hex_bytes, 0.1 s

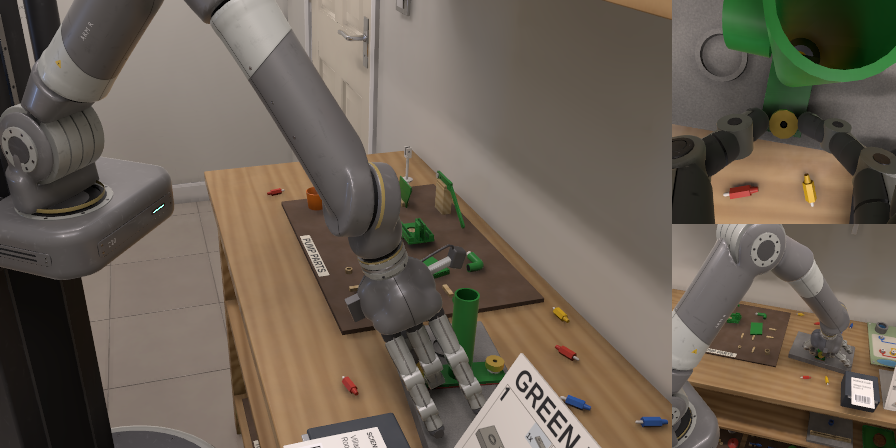R 120 614 775, 33 94 8, 27 -1 -96, 24, tips 0 -26 175, 30 110 169, 0 22 177, -30 111 168. Camera 675, 0 46 89, 100 0 0

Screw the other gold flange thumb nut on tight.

8018068058C98035C5D84800800800800800800800800800800800800
